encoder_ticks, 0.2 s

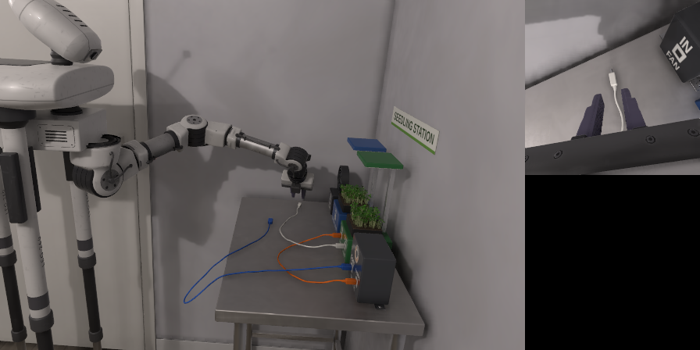R joints -54 105 107 75 -71 -81 -98, 857 331 71, 16 59 -79, 96 -27 -1, 27. Torso joints 608. Camera 657 -1081 612, 4 95 -32, 100 -2 5
1429,3243,3268,2899,1237,1126,939,27,608

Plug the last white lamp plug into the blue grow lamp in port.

1433,3231,3273,2882,1245,1137,946,27,608
